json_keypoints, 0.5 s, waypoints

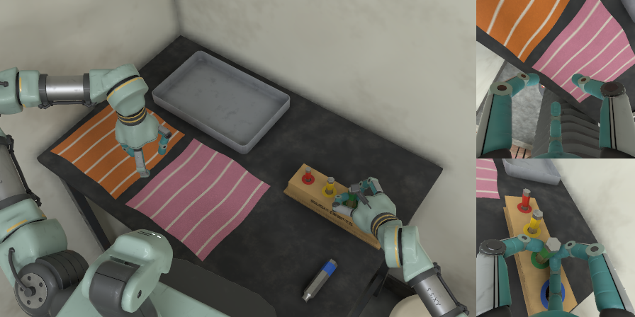R 578 -157 86, 65 57 -50, 64 -77 -3, 12, tips 0 -28 132, 4 2 131, -8 4 130. L 409 297 168, 0 0 -100, 87 -50 0, 60, tips 0 38 147, 33 -19 147, -33 -19 147. Base. Camera -110 -266 1153, 50 31 -81, 46 -89 -5
{"right": {"points": [499.2, -225.0, 145.7, 567.6, -144.6, 86.4, 587.9, -169.0, 85.3], "thumb": [0.0, -28.2, 131.6], "index": [4.1, 2.5, 131.0], "middle": [-7.8, 3.9, 130.5]}, "left": {"points": [408.8, 296.8, 288.4, 443.6, 277.3, 168.4, 374.5, 317.2, 168.4], "thumb": [0.0, 37.8, 146.8], "index": [32.8, -19.0, 146.6], "middle": [-33.0, -18.8, 146.7]}, "base": [0.0, 0.0, 0.000]}

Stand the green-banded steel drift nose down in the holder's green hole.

{"right": {"points": [505.1, -219.7, 155.0, 556.7, -133.8, 82.3, 595.7, -180.7, 80.1], "thumb": [0.0, -29.4, 133.9], "index": [25.6, 15.4, 132.5], "middle": [-24.4, 14.2, 133.1]}, "left": {"points": [408.5, 297.1, 288.5, 443.6, 277.2, 168.6, 374.0, 317.4, 168.5], "thumb": [0.0, 37.7, 146.8], "index": [33.0, -19.2, 146.8], "middle": [-32.8, -18.6, 147.0]}, "base": [0.2, 0.0, 0.000]}
